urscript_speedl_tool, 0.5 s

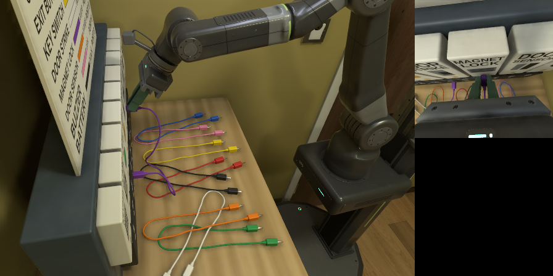R -156 445 588, -54 83 -13, -22 1 98, 13. Camera 643, 5 68 73, 100 -7 0

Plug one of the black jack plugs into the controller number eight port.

speedl(in_tool([0.002, -0.001, -0.004, 0.00, 0.00, 0.00]), a=5)
rq_move(191)
